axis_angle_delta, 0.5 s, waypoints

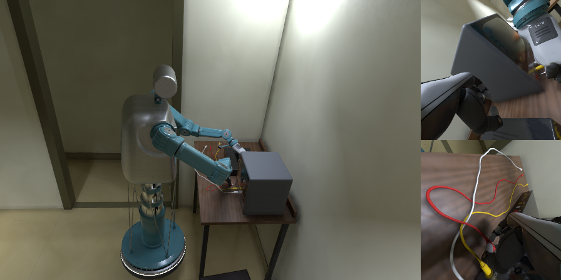R 484 -114 25, 34 -32 -88, 18 94 -28, 1, tips 18 35 107, 18 56 108, 7 45 62. L 602 -15 113, 30 -26 -92, -39 84 -36, 12, tips 18 -28 107, 18 -66 107, 6 -43 75. Base. Camera -92 -1327 1149, 28 81 -51, 96 -27 8

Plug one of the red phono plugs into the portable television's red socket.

right position: 0.6 -0.2 -0.2; rotation: 0.11 0.99 0.10 4.1; gripper: 0.0; thumb: 0.0 0.7 -0.3; index: 0.1 -0.7 -0.4; middle: 0.0 -0.1 0.1
left position: -0.1 0.0 0.0; gripper: 1.2; thumb: 0.0 0.1 0.0; index: 0.0 0.0 0.0; middle: 0.0 0.0 0.0
base: -0.1 0.0 0.0
